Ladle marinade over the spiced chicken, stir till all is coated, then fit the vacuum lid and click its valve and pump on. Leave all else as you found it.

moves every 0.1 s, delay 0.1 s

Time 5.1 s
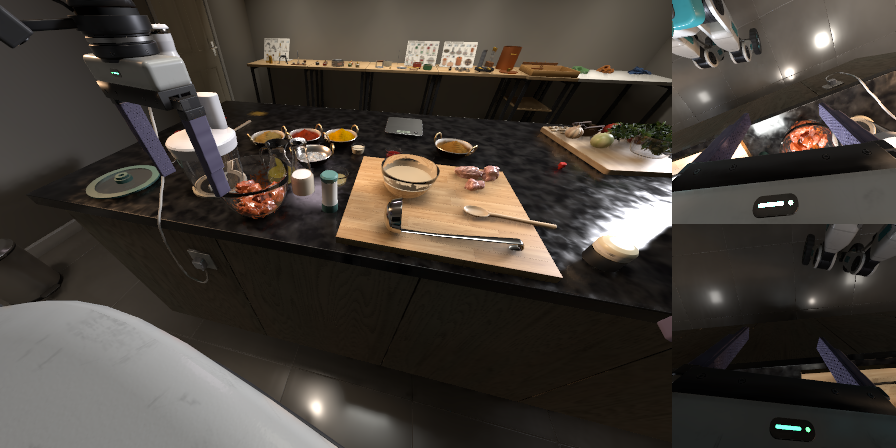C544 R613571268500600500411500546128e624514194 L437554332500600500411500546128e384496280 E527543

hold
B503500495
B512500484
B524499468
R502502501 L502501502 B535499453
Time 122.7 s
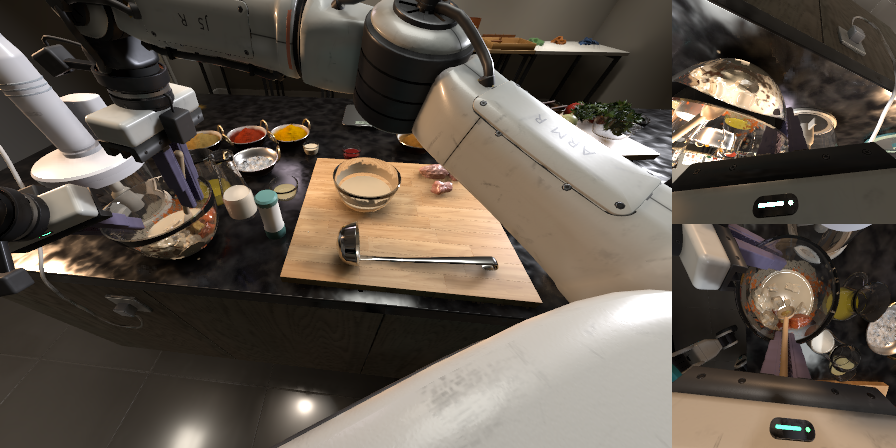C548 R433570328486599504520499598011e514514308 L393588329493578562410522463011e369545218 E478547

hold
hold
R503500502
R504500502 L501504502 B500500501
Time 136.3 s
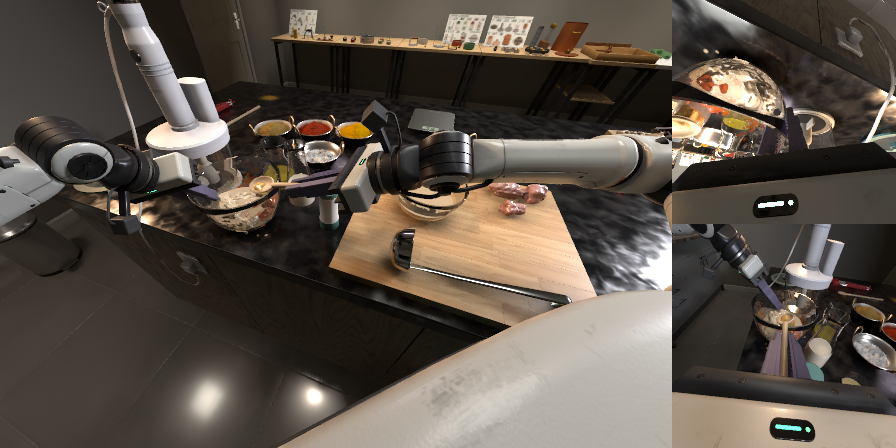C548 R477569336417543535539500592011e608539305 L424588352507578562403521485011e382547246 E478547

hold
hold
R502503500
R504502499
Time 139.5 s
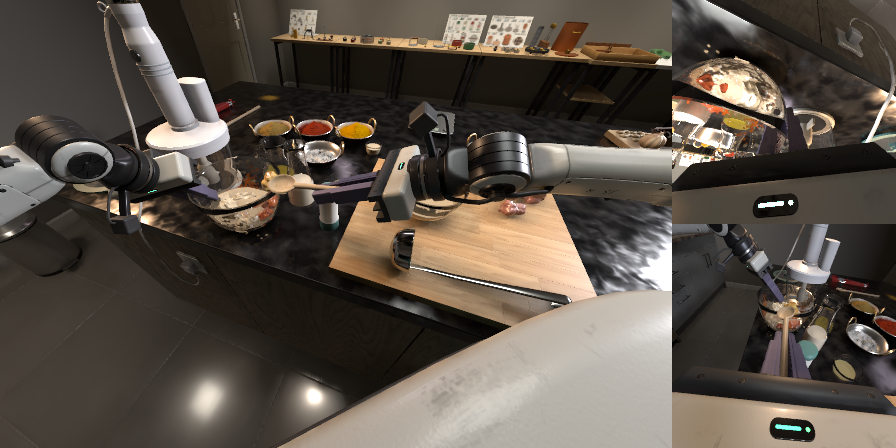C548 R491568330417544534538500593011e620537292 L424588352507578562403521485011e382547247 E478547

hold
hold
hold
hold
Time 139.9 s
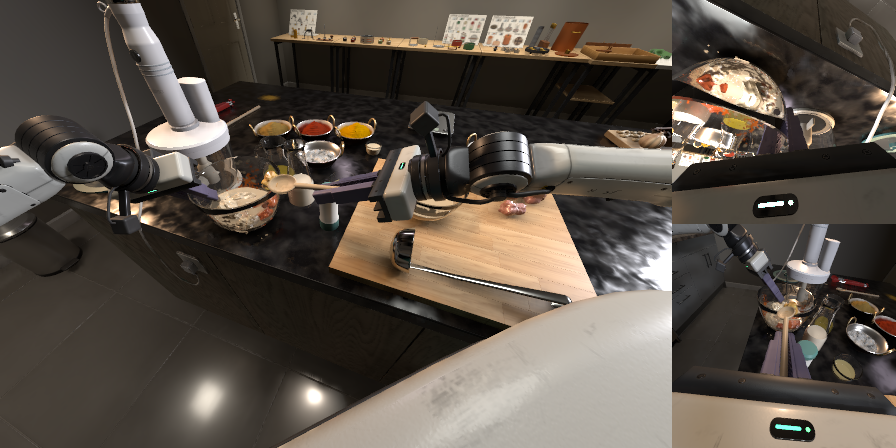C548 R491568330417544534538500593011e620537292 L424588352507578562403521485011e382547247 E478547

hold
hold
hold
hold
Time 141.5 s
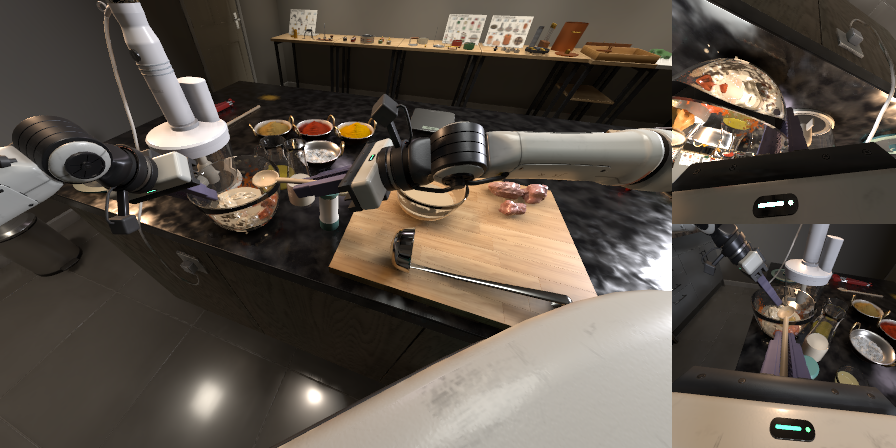C548 R480569336418546534538500592011e609537304 L424588352508578561404522484011e382547246 E478547

R494500503
hold
hold
hold
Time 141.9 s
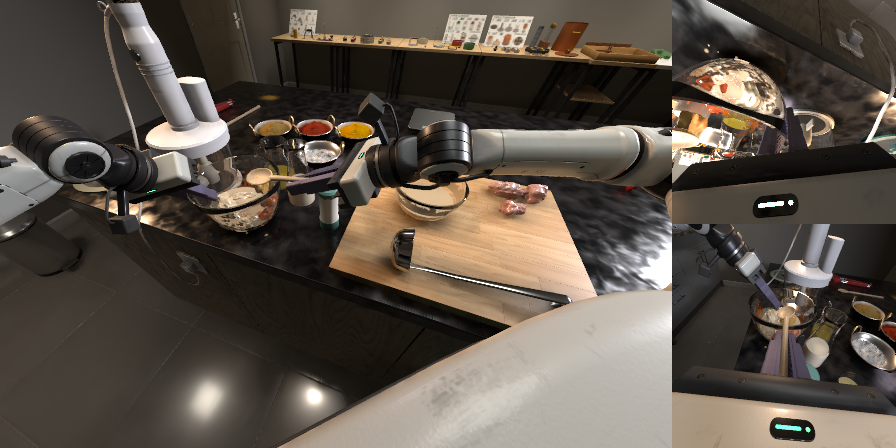C548 R477569338418546534539500592011e607537306 L424588352508578561404522484011e382547246 E478547

hold
hold
hold
R498498500498501498500
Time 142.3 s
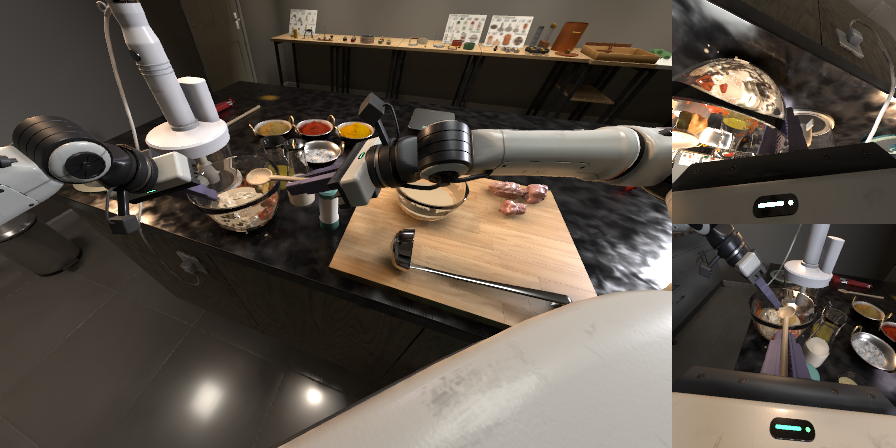C548 R477569338418546534538500592011e607537306 L424588352508578561404522484011e382547246 E478547

R495496500495502496500
R492494501491502492500
R489492502488503489500
R486491502486503488500e467475519
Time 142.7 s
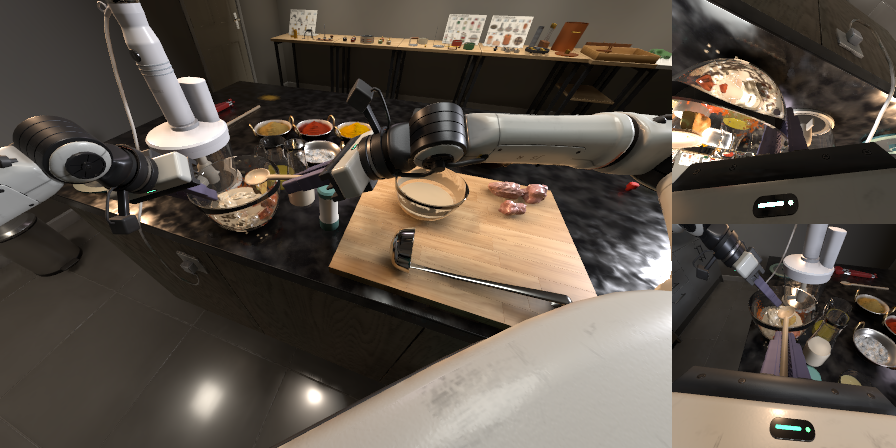C548 R474566338425559530542507590011e599531311 L424588352508579561404522484011e382547246 E478547

R486491503486504488500
R486491504487504488500
R485491504487504488500
R484493504487504488500
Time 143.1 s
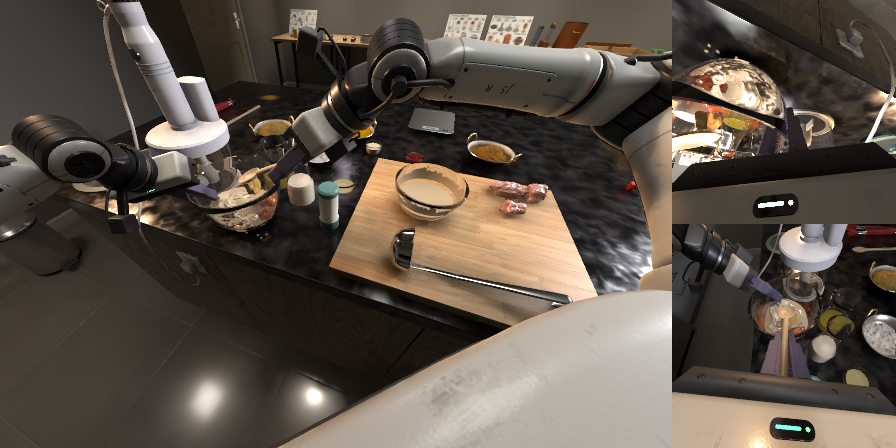C548 R469563339437575521548516586011e583521318 L424588352508579561404522484011e382547246 E478547

R485494504487505489500
R486496503487506489500
R487498502488508489500
R487501500489509490500
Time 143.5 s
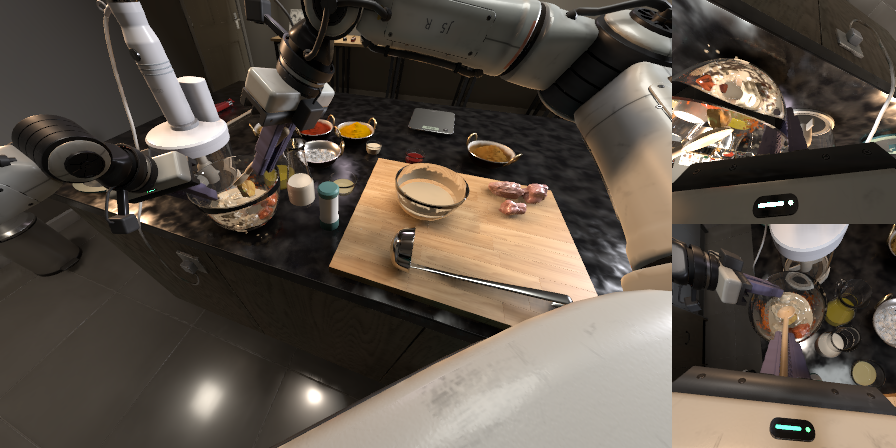C548 R461560340455589507560524576011e564515321 L424588352508579561404522484011e382547246 E478547

R488503499489510490500
R490504499490511490500
R490505498490512490500
R491506499490512490500
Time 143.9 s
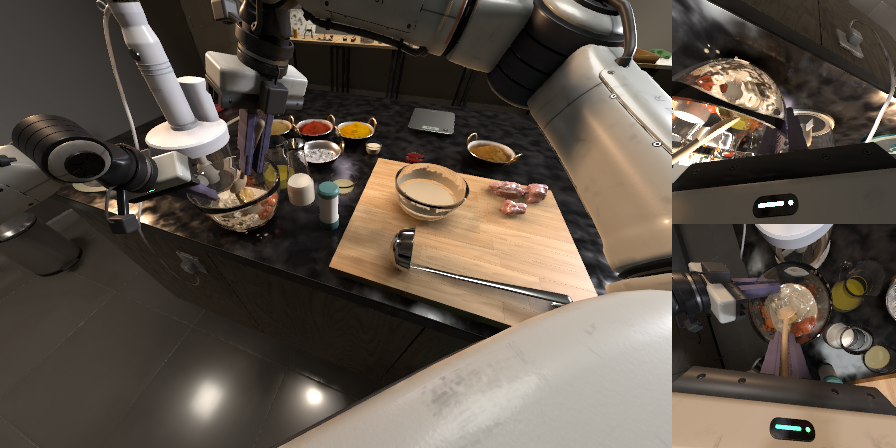C548 R457562340468595499573526563011e548513320 L424588352508579561404522484011e382547246 E478547

R491507500490512490500
R492509499491511491500
R495510498491510492500
R501511496492510493500
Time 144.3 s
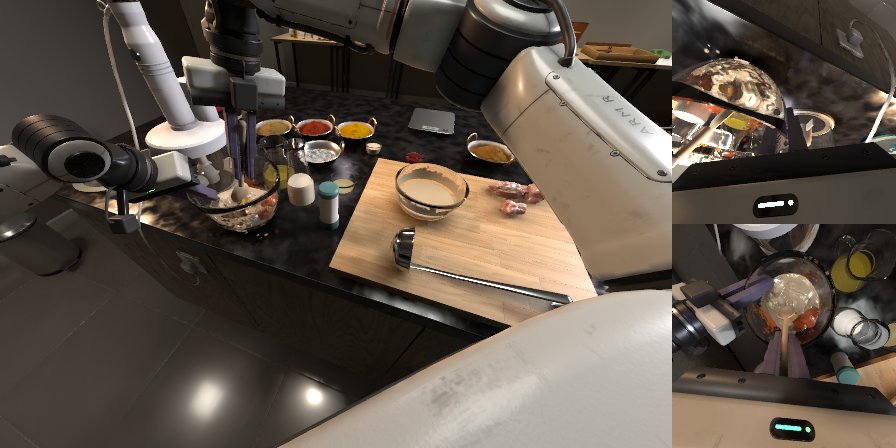C548 R454565339481597489586522545011e533514317 L424588352508579561404522484011e382547246 E478547

R506512494493508493500
R509510494494506493500
R510509494494505493500
R512506497495502492500
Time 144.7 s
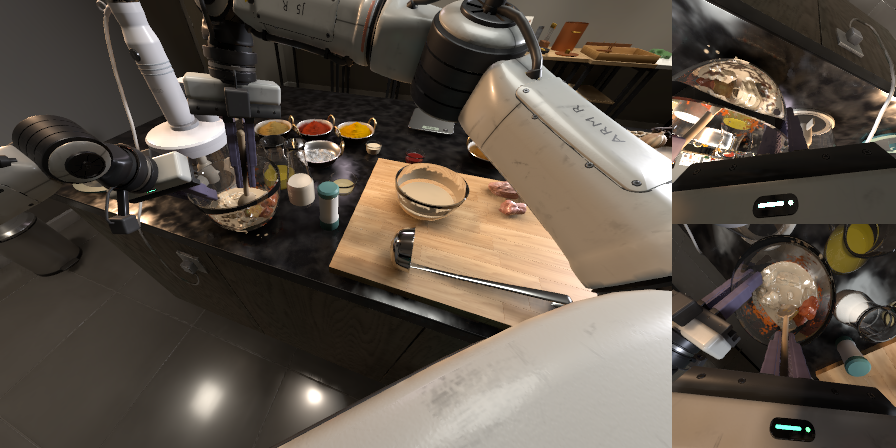C548 R455569338487598482593518533011e530516317 L424588352508578562404522485011e382547246 E478547

R514503502496499492500
R514502507499496493500
R513503512503493494500
R510504516506489495500
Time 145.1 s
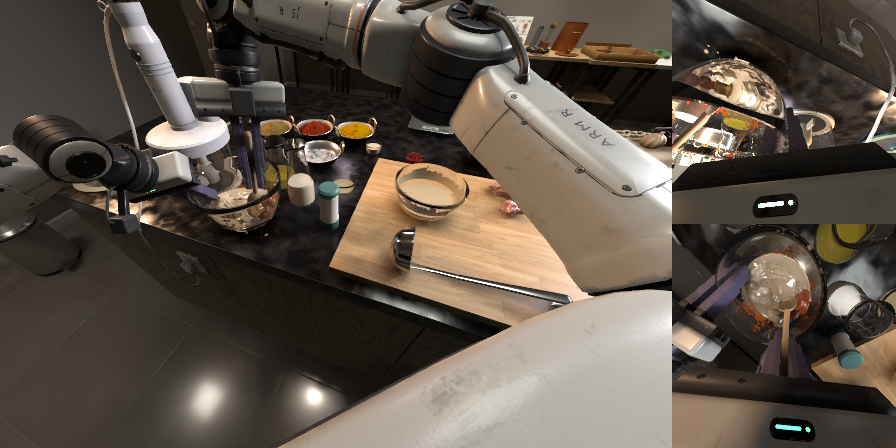C548 R460570340495598481592512537011e527516316 L424587352508578562403521485011e382547247 E478547

R506504517507487496500
R502504516508485497500
R500504516508484499500
R497504514508483501500
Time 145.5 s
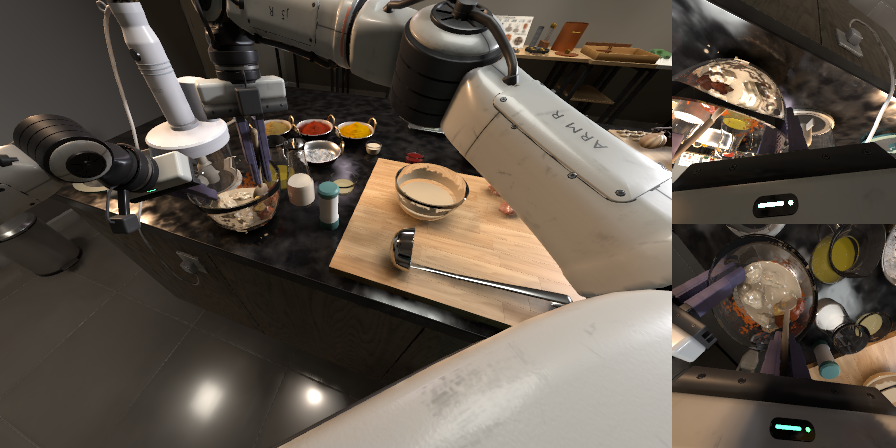C548 R461571346501599489584505555011e524516314 L424588352507579561404522484011e382547247 E478547

R494504511508483503500
R492504508508483504500
R492503506508483505500
R491504504508484507500
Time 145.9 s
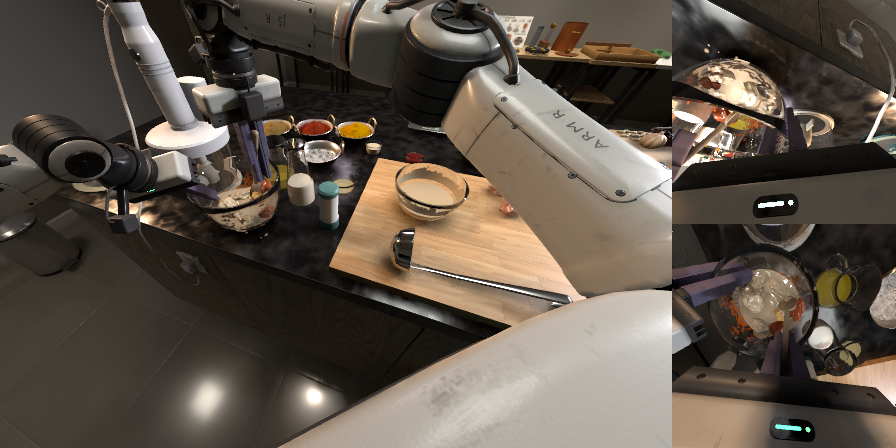C548 R459573350498600500567501574011e527515315 L424588352508579561404522484011e382547247 E478547

R490504501507484509500
R489505496506485509500
R488505492506486509500e523499507
R489503486504487509500e521497506
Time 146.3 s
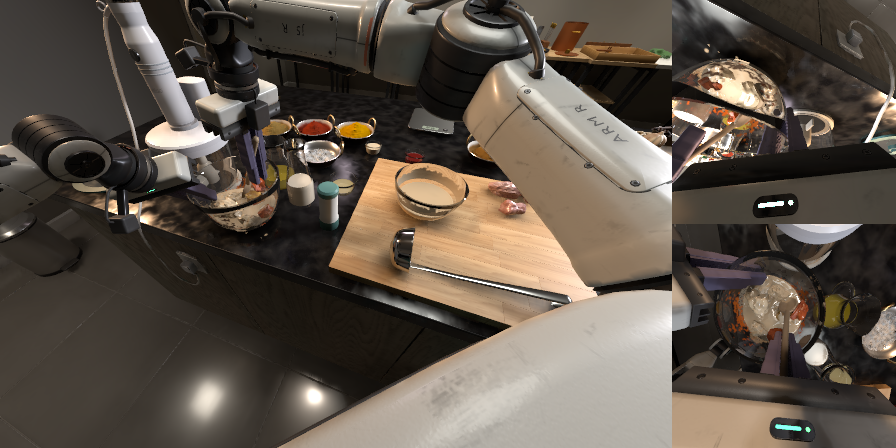C548 R455575350488599510549497587011e535515318 L424588352508579561404522483011e382547246 E478547

R491500482502489507500e516500505
R495493484500493505500e512499503
R501486489498496504500e511497502
R506479493497498503500e512493500
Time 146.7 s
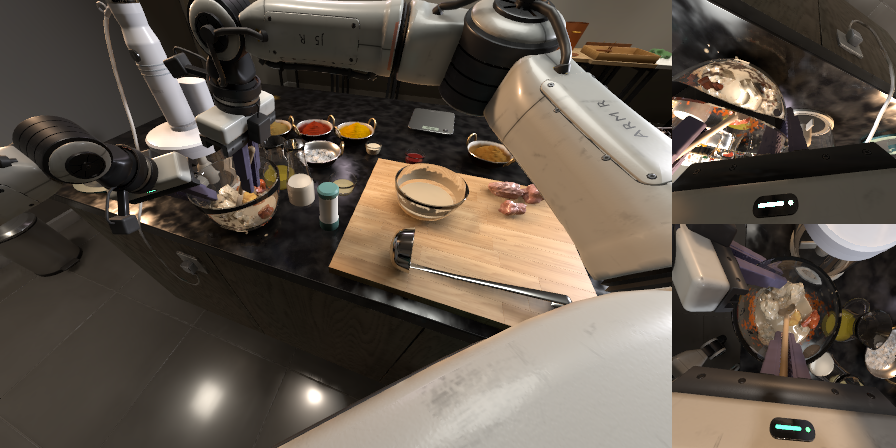C548 R454574344480597512538496593011e541514319 L424588352508579561404522484011e382547246 E478547

R510478498497501502500
R510481500
R507487500499501501500
R503494500
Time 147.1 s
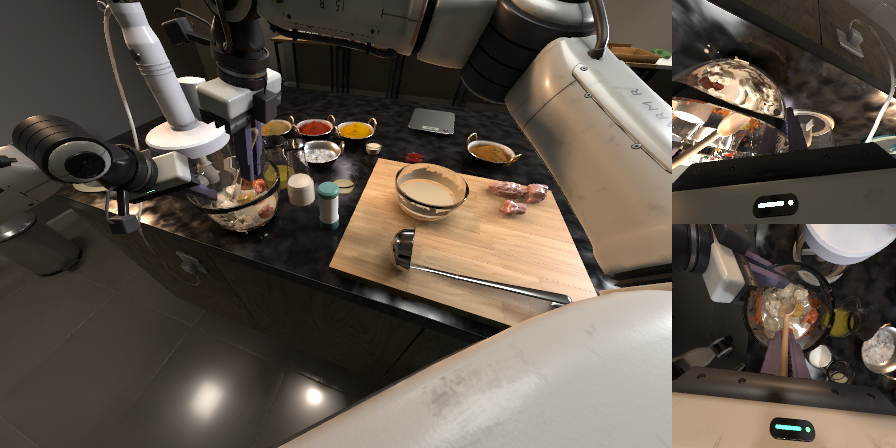C548 R457565343476597509537500593011e546511319 L424588352508579561404522484011e382547246 E478547

R501498500499500500500
hold
hold
hold
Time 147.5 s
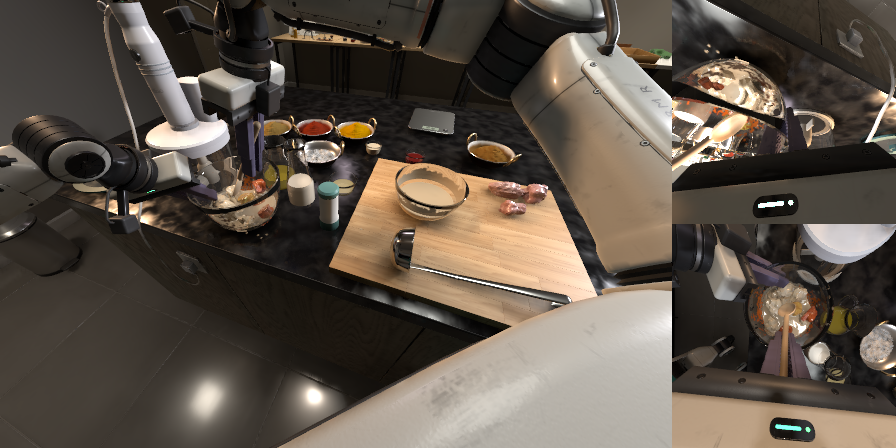C548 R458564343476597508538502593011e546510319 L424588352508579561404522484011e382547246 E478547

hold
hold
R499501501
hold
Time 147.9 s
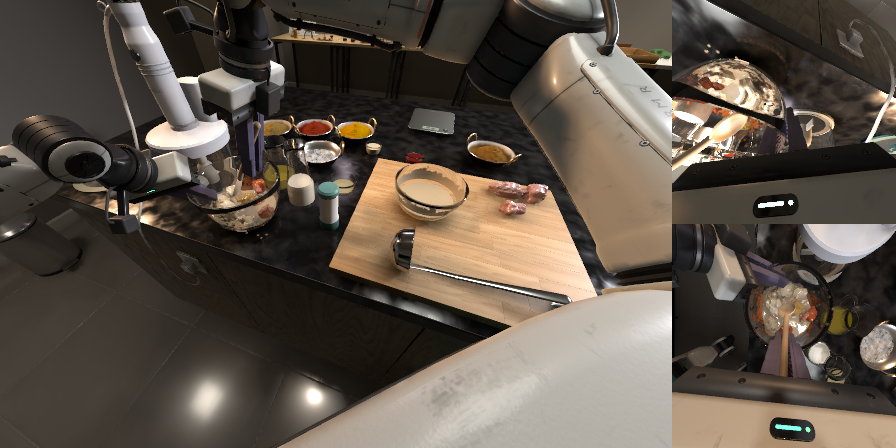C548 R458564343476597508538502593011e545511319 L424588352508579561404522484011e382547246 E478547

hold
hold
R499499502501502498500
R496498505501505496500
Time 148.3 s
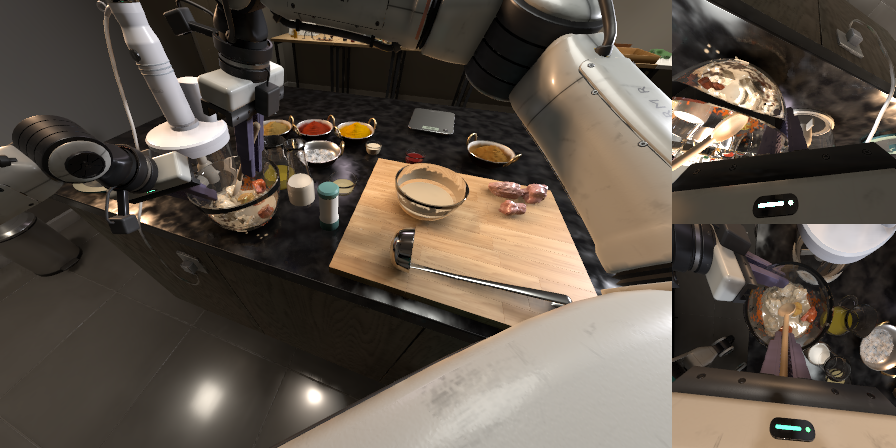C548 R457564343477597508538501592011e544510319 L424588352508579561404522484011e382547246 E478547

R492497508503508493500
R489496511504511490500
R488497513504512490500
R489500513503512492500
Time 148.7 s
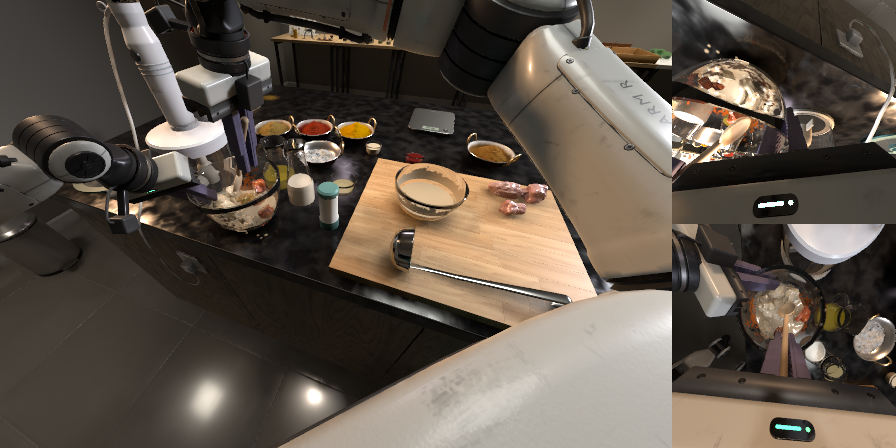C548 R454563347490598514550493586011e529508313 L424588352508579561404522484011e382547247 E478547

R494506512500511496500
R499512510496509501500
R503516508493508504500
R505516506492509505500
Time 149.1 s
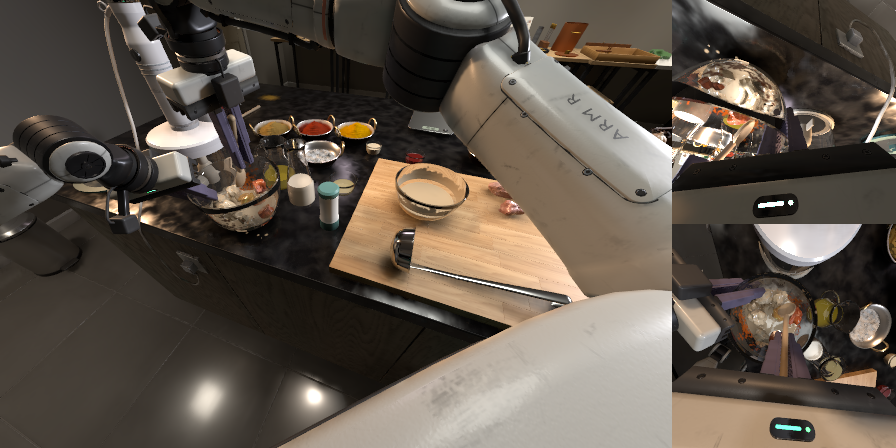C548 R452567352495599511563495577011e522512312 L424588352508579561404522484011e382547246 E478547

R506511501495511502500
R506504496499513498500
R506501493500515496500
R506501492500515495500
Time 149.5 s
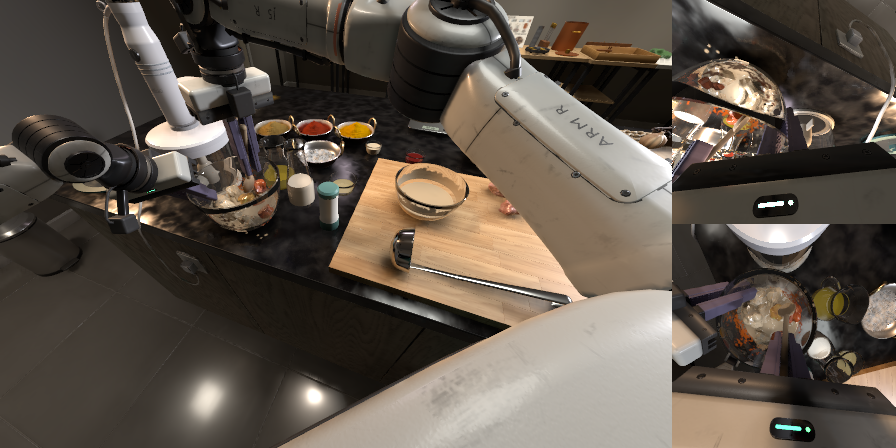C548 R454570352496600507575498566011e523513313 L424588352508579561404522484011e382547247 E478547

R506501492498515496500
R506501491496514497500
R506501491494511498500
R505500492493508499500
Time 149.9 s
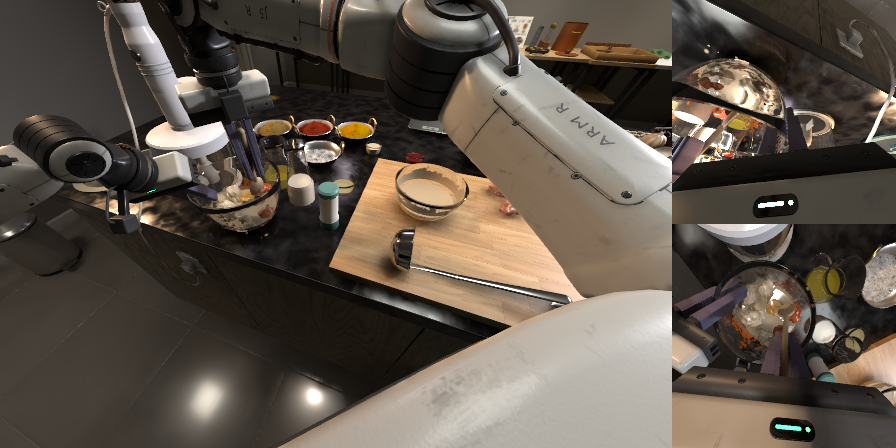C548 R457570348502600504587496548011e522513312 L424588352508579561404522484011e382547247 E478547

R505495495494501501500
R505489498496494503500
R505483501497489505500
R505480504499487506500
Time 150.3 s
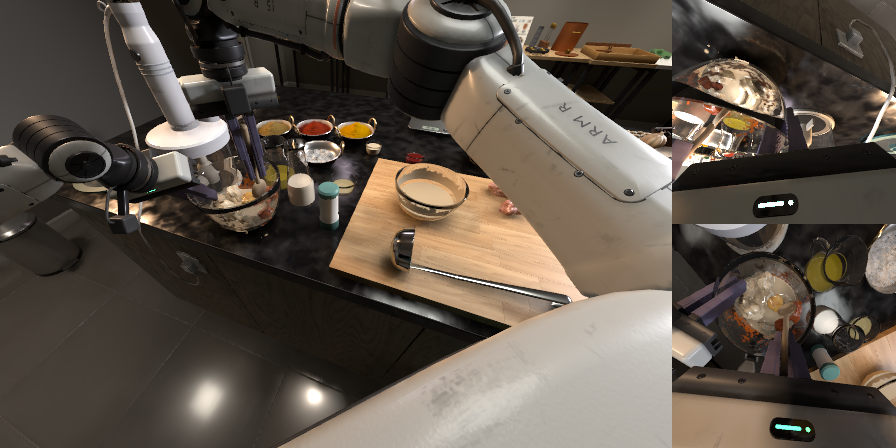C548 R459567346499600497587502550011e525512313 L424588352508579561404522484011e382547246 E478547

R504483504500488506500
R502489503500492505500
R501495502500496502500
hold
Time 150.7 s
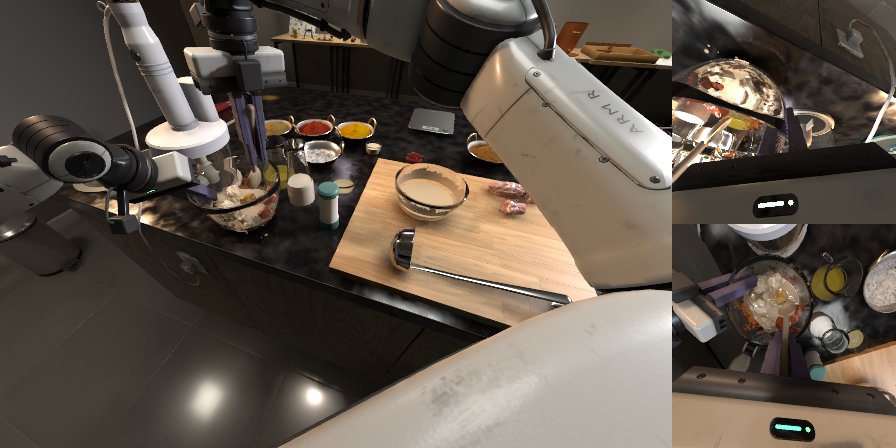C548 R460560348492600496578509562011e529510315 L424588352508579561404522484011e382547246 E478547

hold
hold
hold
hold
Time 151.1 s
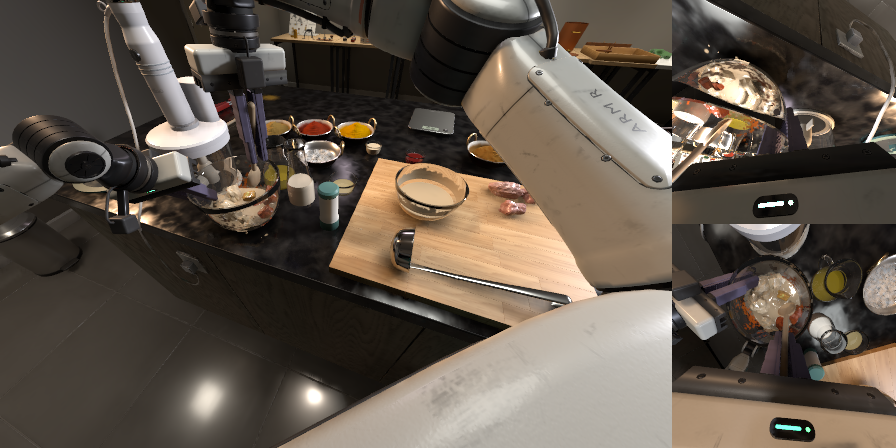C548 R460560348492600496577509563011e529510314 L424588352508579561404522484011e382547246 E478547

hold
hold
hold
hold
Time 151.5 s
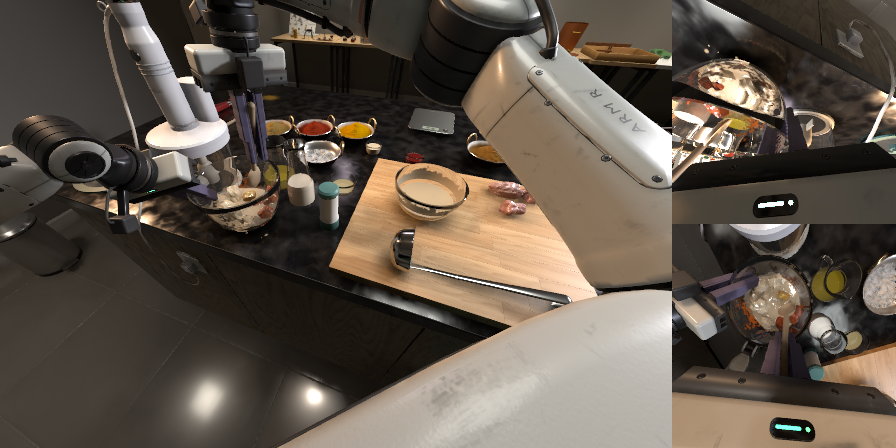C548 R460560348492600496577509563011e529510314 L424588352508579561404522484011e382547246 E478547

R502499497499500499500
R506497493497500498500
R510496488494500496500
R513496485492500494500
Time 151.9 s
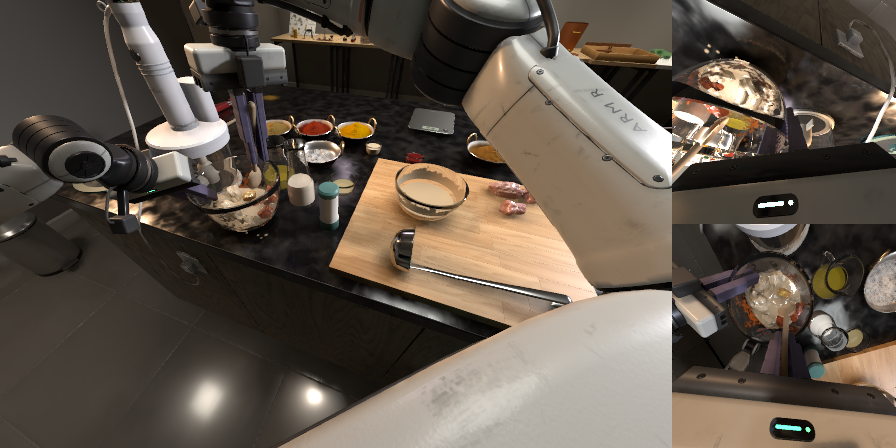C548 R462559346494600493578509563011e529510314 L424588352508579561404522484011e382547246 E478547

R513496483492500493500
R513498484493500492500
R508506488496499493500
R501515492499498494500
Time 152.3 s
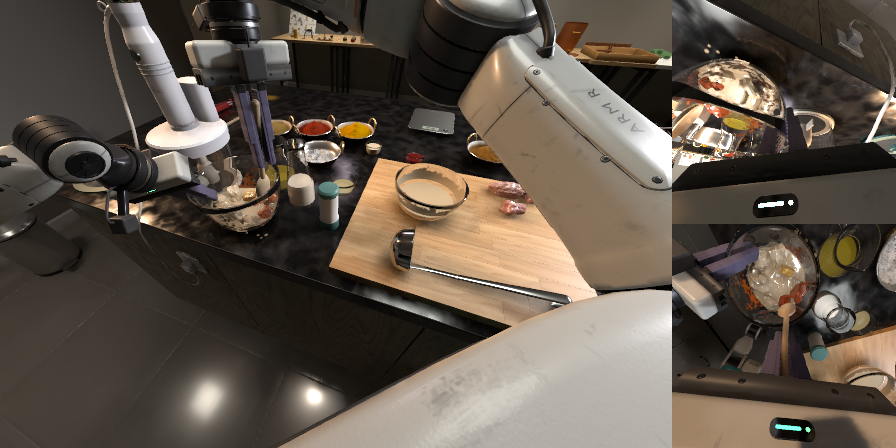C548 R467558339504598482578508562011e527510314 L424588352508579561404522484011e382547246 E478547

R496519496501498495500
R493520499502499497500
R491519503501499499500
R489516506
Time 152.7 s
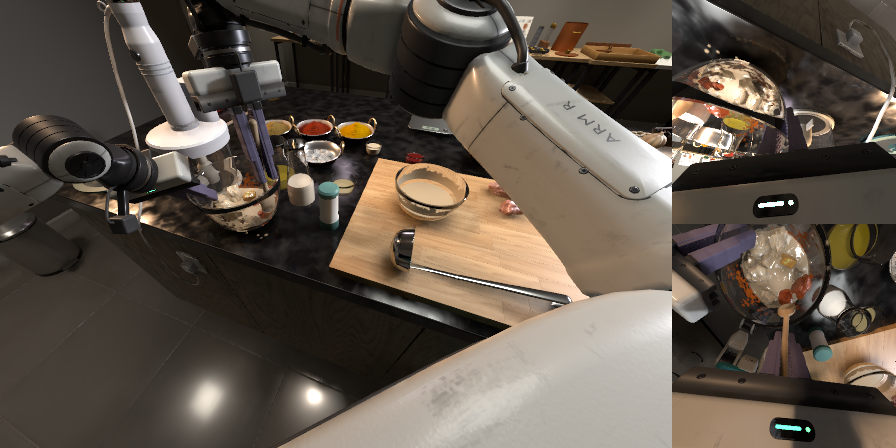C548 R465566337511598483577502564011e522514313 L424588352508579561404522484011e382547246 E478547

R486512508499500503500
R484508510500500505500
R485506510503500507500
R486505509506499510500
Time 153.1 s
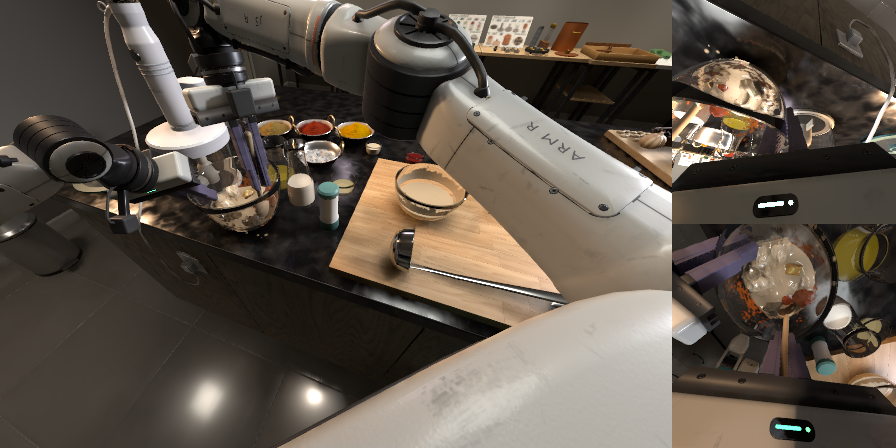C548 R460571340508598482577506564011e515518310 L424588352507579561404522484011e382547247 E478547

R488504508506499511500
R490501507506498511500
R496490506506493507500
R503479505505489503500
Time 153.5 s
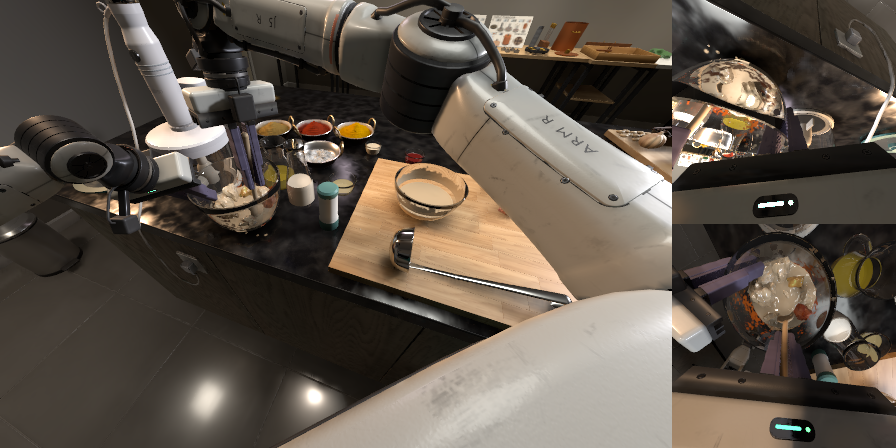C548 R457571343497599490574509567011e524515314 L424588352507579561404521484011e382547247 E478547

R508472505504487500500
R512472505504486498500
R514478506504485497500
R515485508504484496500
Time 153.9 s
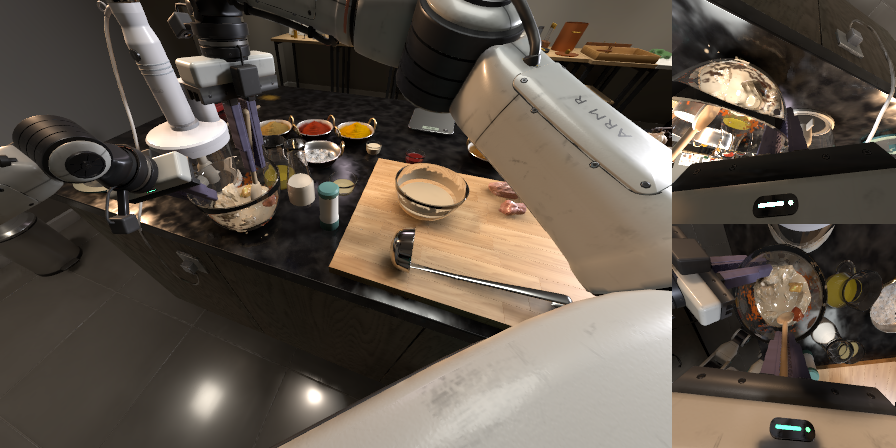C548 R461560345499600496559504581011e526509313 L424588352508579561404522484011e382547246 E478547

R517491510503483495500
R517496512503483494500
R517498512503483494500
R516499511504484494500
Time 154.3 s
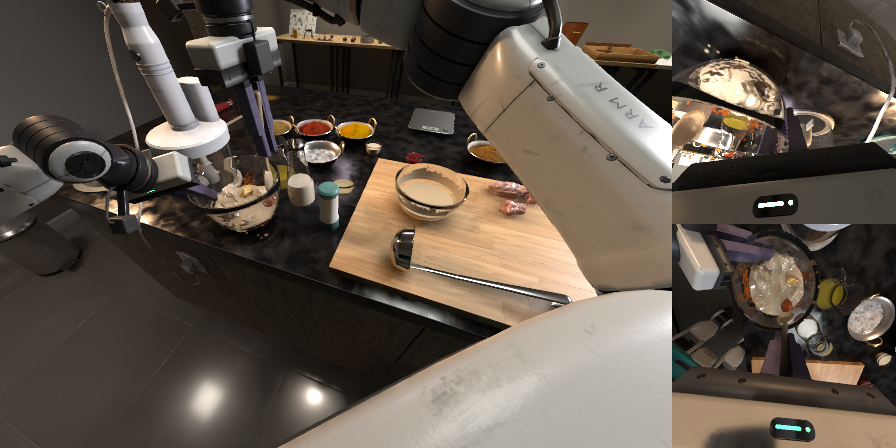C548 R468557350507600502533496594011e527508313 L424588352508579561404522484011e382547246 E478547

R511503509505486491500
R506508507506489488500
R499514503506493487500
R495519501505495489500
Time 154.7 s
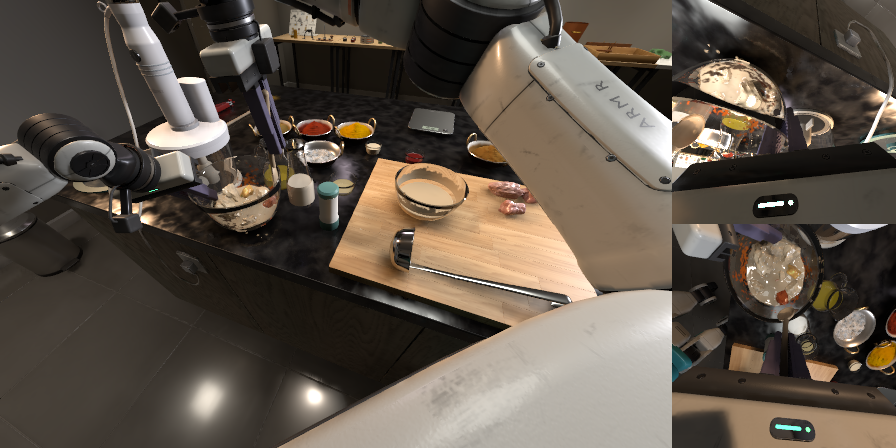C548 R470558352516598509515488598011e523508311 L424588352506579561404521483011e382547247 E478547

R494520501501495494500
R496519502497495499500
R495517501496495501500
R492515499495495501500
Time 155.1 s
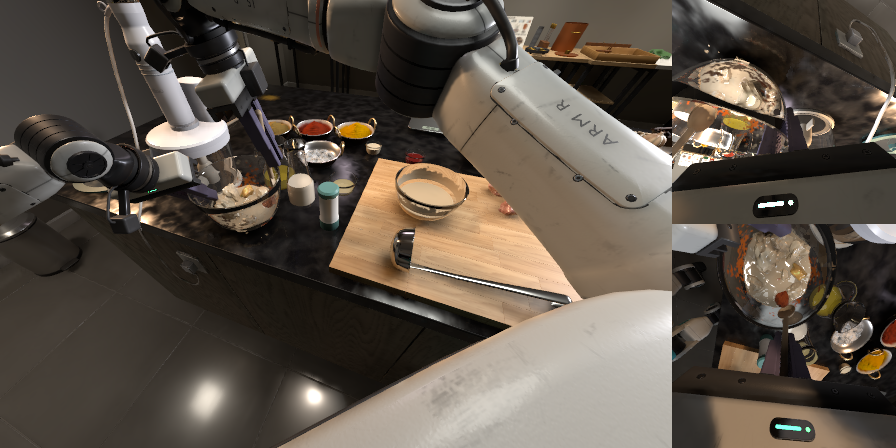C548 R468566352521597510506488599011e519513310 L424588352508579561404522484011e382547247 E478547

R487512495495495501500
R485510492496495501500
R485507489498496503500
R486504487500498505500
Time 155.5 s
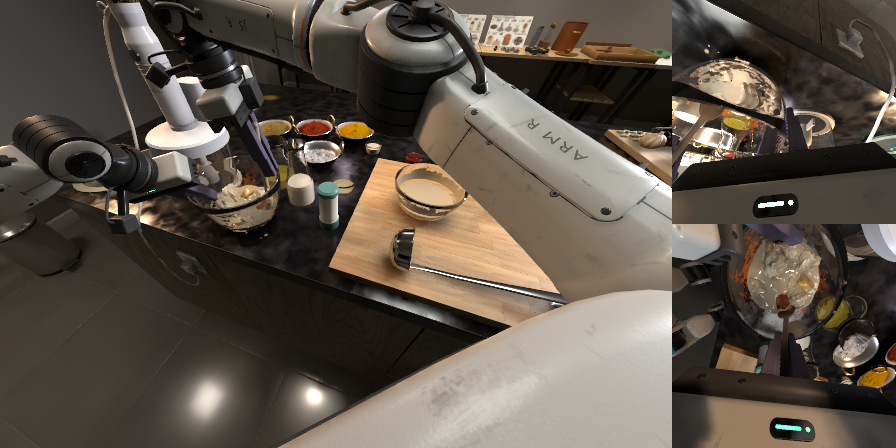C548 R463571350520598507499493600011e514516308 L424588352508579561404522485011e382547246 E478547

R489501487500501507500
R494497488500504508500
R501491491500507510500e532488513
R507485494499511512500e539487514
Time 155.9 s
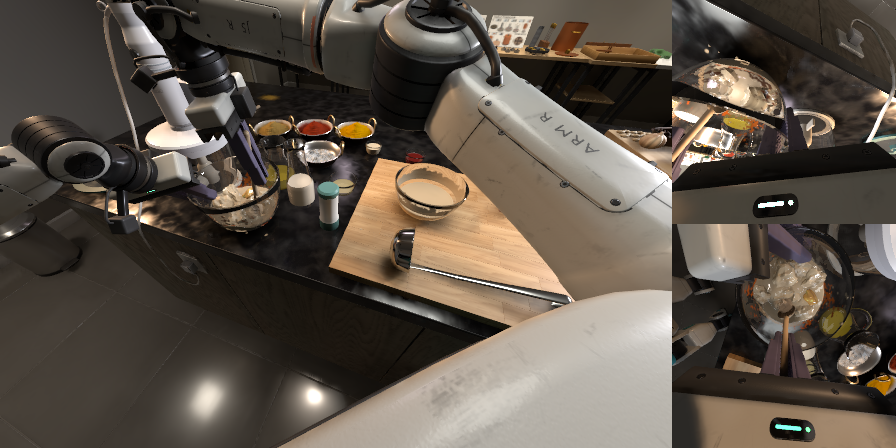C548 R460570345509599508505491600011e524512313 L424588352509578561404523485011e382547246 E478547

R510482496499513513500e542489513
R510483496499513513500e541492511
R508487497499511510500e532493506
R505491497499507507500e522496503
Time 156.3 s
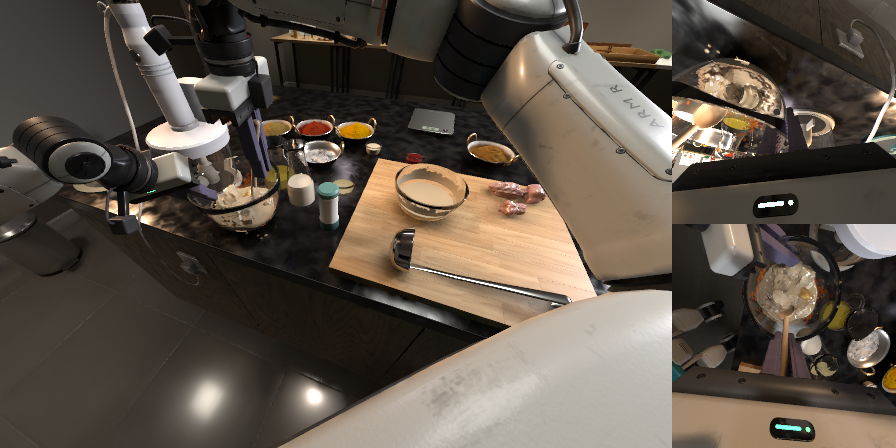C548 R464563343493600507523494597011e540508317 L424588352508579561404522484011e382547246 E478547

R502495499499504503500
R501498500
hold
R500501500
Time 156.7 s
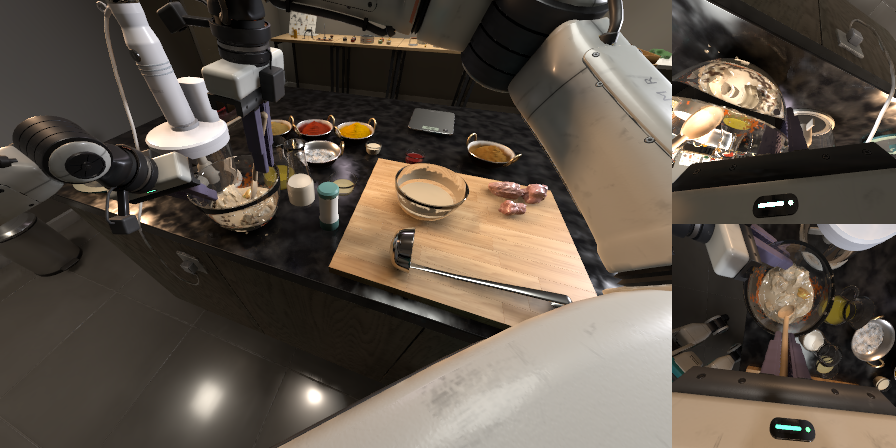C548 R465561343489599507528497596011e543508318 L424588352508579561404522484011e382547246 E478547

hold
hold
hold
hold
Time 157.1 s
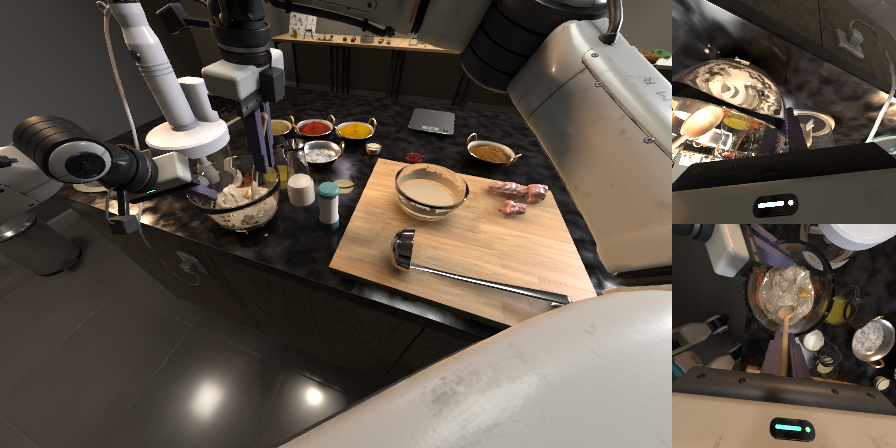C548 R465562343490599507528497596011e543508318 L424588352508579561404522484011e382547246 E478547

hold
hold
hold
hold
